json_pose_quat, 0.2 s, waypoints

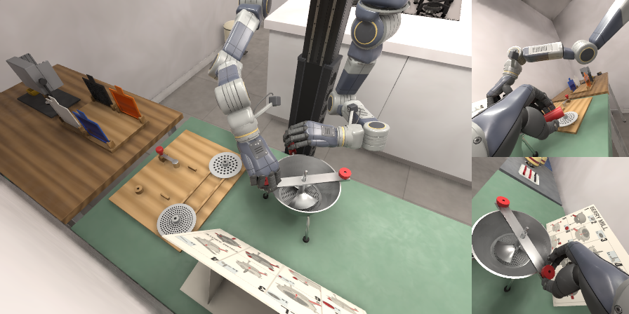R 587 167 170, 0 0 -100, 37 93 0, 22, tips 14 28 124, 24 65 125, 6 65 125, -10 40 63, -21 39 57. L 388 136 143, 23 -71 -66, -52 49 -70, 17, tips 16 -31 124, 21 -63 125, 4 -63 125, -12 -62 122, -28 -61 109. Base. Camera 916 357 710, -49 -43 -76, -60 80 -5
{"right": {"position": [0.587, 0.167, 0.170], "rotation": [0.002, -0.186, -0.982, 0.002], "gripper": 0.022, "thumb": [0.014, 0.028, 0.124], "index": [0.024, 0.065, 0.125], "middle": [0.006, 0.065, 0.125], "ring": [-0.010, 0.040, 0.063], "little": [-0.021, 0.039, 0.057]}, "left": {"position": [0.388, 0.136, 0.143], "rotation": [0.009, 0.294, -0.863, 0.411], "gripper": 0.017, "thumb": [0.016, -0.031, 0.124], "index": [0.021, -0.063, 0.125], "middle": [0.004, -0.063, 0.125], "ring": [-0.012, -0.062, 0.122], "little": [-0.028, -0.061, 0.109]}, "base": [0.000, 0.000, 0.000]}

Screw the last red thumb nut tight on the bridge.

{"right": {"position": [0.588, 0.167, 0.171], "rotation": [0.002, -0.385, -0.923, 0.002], "gripper": 0.008, "thumb": [0.016, 0.042, 0.121], "index": [0.023, 0.059, 0.123], "middle": [0.006, 0.060, 0.123], "ring": [-0.010, 0.040, 0.061], "little": [-0.020, 0.039, 0.055]}, "left": {"rotation": [0.007, 0.298, -0.862, 0.410], "gripper": 0.003, "thumb": [0.016, -0.042, 0.121], "index": [0.021, -0.056, 0.124], "middle": [0.004, -0.059, 0.123], "ring": [-0.012, -0.059, 0.121], "little": [-0.027, -0.059, 0.109]}, "base": [0.000, 0.001, 0.000]}
